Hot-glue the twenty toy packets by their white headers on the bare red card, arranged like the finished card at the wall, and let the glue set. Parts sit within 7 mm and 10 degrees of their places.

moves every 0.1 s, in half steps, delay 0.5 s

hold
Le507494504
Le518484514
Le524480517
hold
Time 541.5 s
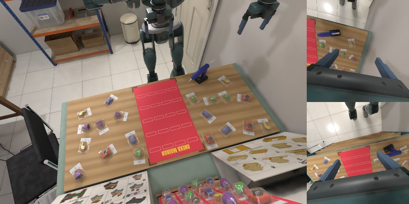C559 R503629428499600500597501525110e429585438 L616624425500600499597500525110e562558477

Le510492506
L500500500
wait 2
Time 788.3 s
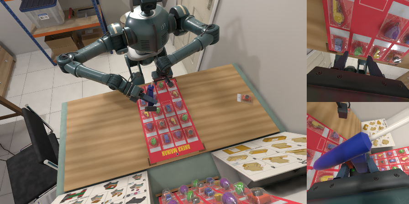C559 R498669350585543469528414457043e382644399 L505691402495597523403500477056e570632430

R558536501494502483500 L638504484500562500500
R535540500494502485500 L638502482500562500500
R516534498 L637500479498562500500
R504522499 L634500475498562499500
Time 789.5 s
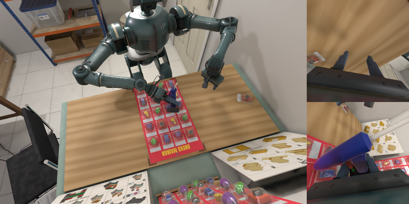C559 R525680353585538464521412458044e404650384 L581688390519597515441499581056e599636450

L602500462498558499500
L587500467498552499500
L560500476498538499500
L535500482498524500500
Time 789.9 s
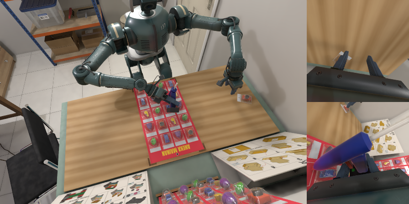C559 R525680353585538464521412458044e404650384 L607688382523597505483499599056e603638454

L514500489
L505500495
hold
hold
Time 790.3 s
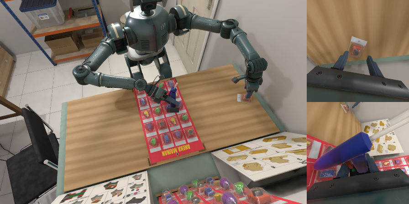C559 R525680353585538464521412458044e404650384 L628688376524597495523499597056e602640452

hold
R500498500500500498490 L497502497
L495510495
R498500500 L495526497
R496500499500500500490 L498538500
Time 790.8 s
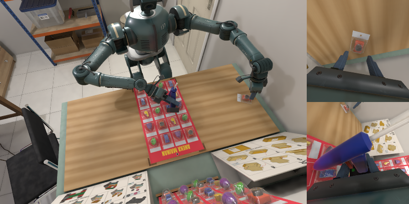C559 R525680353585538464521412458044e404650384 L631688374523597493530500595056e600641450

R489500496500500502490 L500544502
R481500496500500500490 L500542502500500498493
R478498495500500500490 L500528500
R481498496500500500490 L500514500
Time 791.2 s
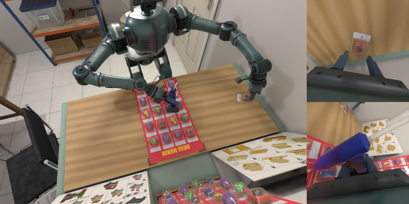C559 R525680353585537464520412458039e404650384 L631690373523597493530500595056e600642449

R489498498
hold
hold
hold
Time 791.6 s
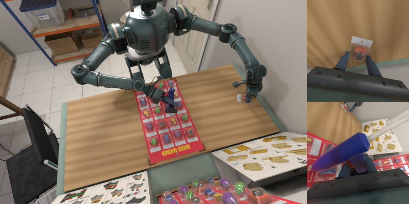C559 R522681352585537464521412458038e402650385 L631699373524597493530500596049e601645450

R500488500500500500509 L500498500500502500497
R500476500 L500500500500502500496
R500458502500500500509
R500446502 L500500502500498500497
R500454502500500500509e501460506
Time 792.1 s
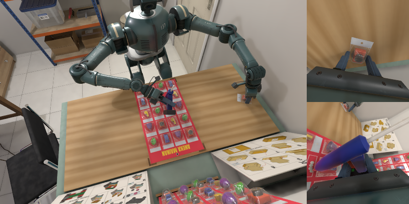C559 R520680352585537464521412458038e400649386 L631700373524597493530500596049e601646450

R500472500e501474504 L500500500500500500500
R500488500500500500509 L500500500500500500497
hold
L500500500
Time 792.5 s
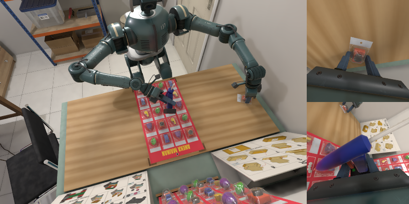C559 R520676352585537464521412458043e400646386 L631700373524597493530500595045e601646450

hold
L500500500500502500497
hold
L500498500
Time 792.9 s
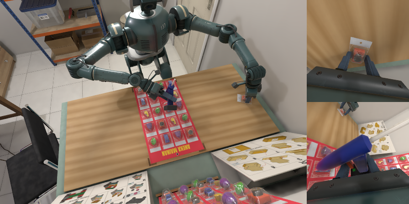C559 R520669352585538463521412458045e400640387 L631699373524597493530500595042e601646450

R496498499 L500490500
R489498496500502500500 L500478500
R471498490500506500500 L498458500
R452500487500510500500 L496444501500498500500
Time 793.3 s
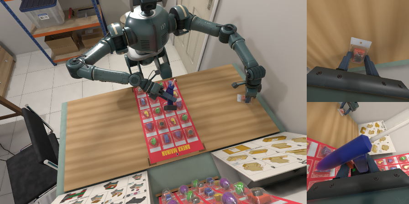C559 R520669352585538464521412458045e400641387 L631700373524597493530500595040e601646450

R432500481500514500500 L488452501500492500500
R421500477500516500500 L472470504500484502500
R416498476500516500500e441506545 L449486510500470502500
R419498478500516500500e448508543 L426496517500456500500
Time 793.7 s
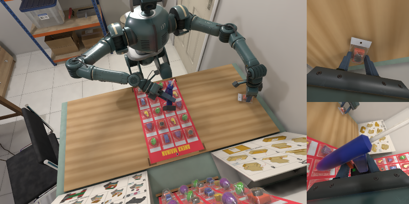C559 R519669351585538463520412457045e399641387 L631696373524597493530500595040e601645450

R435498484500512500500e459508536 L408500521500448500500
R454500488500510500500 L398500522500442500500
R476500493 L392502521502440501500
R489498496 L388500520502440501500
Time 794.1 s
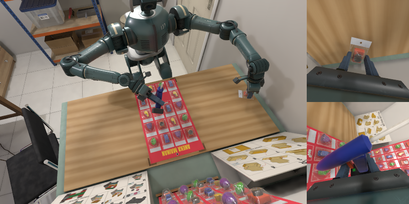C559 R503669347580538454516412456045e389643393 L627688374524597495522500598040e600641450

L383500519500440500500e476486477
L383500519500440500500
L381498517500440500500
L378500514500440502500
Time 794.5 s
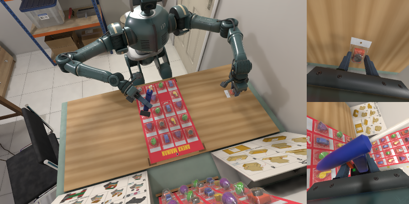C559 R491669343576537447512412454045e380645401 L606688378524597504482500598040e600638451

L376500512500440502500
L375500511502440500500
L370500508502440500500
L371500503500440500500
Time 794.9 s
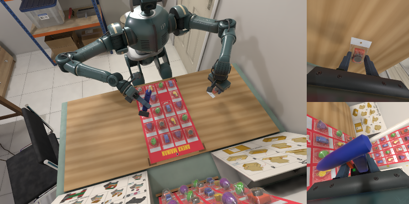C559 R490669343576538447512412454045e379645402 L581688383520597514442500581040e596636446

L371500501500440500500
L370498499500440500500e437494467
L374500496500442500500e436492472
L384500494500446500500
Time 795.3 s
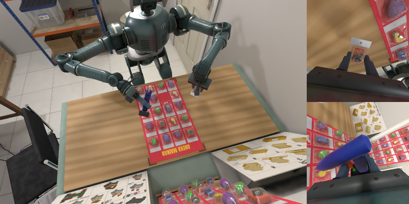C559 R490669343576538447512412454045e379645402 L554688385512597521413500548040e587636439

L410498494500458500500
L439500496500470500500
L469500497500484500500
L487500499500494500500
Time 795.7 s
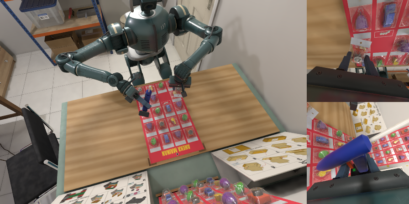C559 R490669343576538447512412454045e379645402 L526688386502597524400501506040e574635431

hold
L500500500499500502500
hold
L502500500500500500500
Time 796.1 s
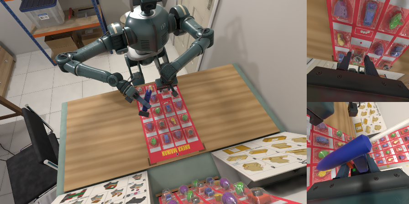C559 R490669343576538447512412454045e379645402 L509688385496597524402501478040e563635427

hold
hold
hold
L503500493
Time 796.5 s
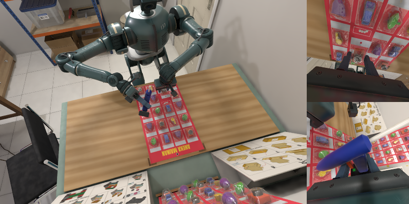C559 R490669343576538447512412454045e379645402 L508688385494597523403500477040e562635426

L503502487
L503514485
L504528489
L503538493
L500542498
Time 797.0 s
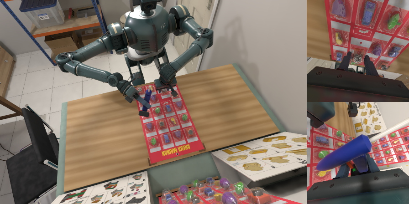C559 R490669343576538447512412454045e379645402 L508688384495597523403500477040e562635426

L498540500
L500534502
L502520500
L502508500
